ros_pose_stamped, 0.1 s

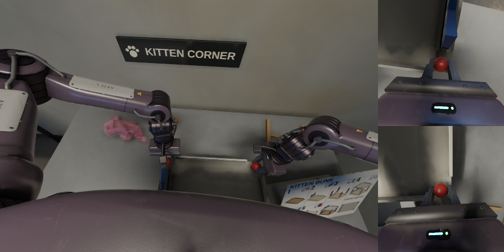R 336 -249 263, -1 20 -98, 100 7 0, 32. L 322 113 262, -24 -2 -97, -10 99 0, 32. Base. Camera 124 5 880, 52 5 -85, 10 -100 0
right_pose: {position: {x: 0.3355, y: -0.2495, z: 0.2625}, orientation: {x: -0.679, y: -0.728, z: -0.070, w: 0.073}}
right_gripper: {position: 0.0322}
left_pose: {position: {x: 0.3221, y: 0.1130, z: 0.2617}, orientation: {x: 0.052, y: -0.991, z: 0.006, w: 0.123}}
left_gripper: {position: 0.0321}
base: {forward: 0.0000, left: 0.0000, turn_left: 0.000}

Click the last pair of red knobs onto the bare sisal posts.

right_pose: {position: {x: 0.3354, y: -0.2486, z: 0.2598}, orientation: {x: -0.678, y: -0.728, z: -0.070, w: 0.073}}
right_gripper: {position: 0.0011}
left_pose: {position: {x: 0.3221, y: 0.1138, z: 0.2592}, orientation: {x: 0.052, y: -0.991, z: 0.005, w: 0.123}}
left_gripper: {position: 0.0000}
base: {forward: -0.0001, left: 0.0000, turn_left: 0.000}
